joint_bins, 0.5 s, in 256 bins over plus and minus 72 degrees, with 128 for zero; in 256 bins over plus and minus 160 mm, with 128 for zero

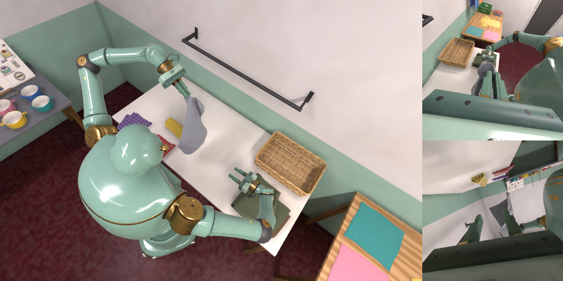R joints 58 56 -95 72 -28 80 35, 422 -226 193, 0 98 -18, -100 1 8, 45. L joints 137 53 -110 106 -38 64 113, 401 94 611, 0 -85 -53, -100 -1 1, 6. Torso joints 428. Base. Camera -42 -366 1288, 42 29 -86, 64 -76 6

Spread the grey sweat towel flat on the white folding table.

128 128 128 128 128 128 128 105 128 128 128 128 128 128 128 17 128 128 128 128
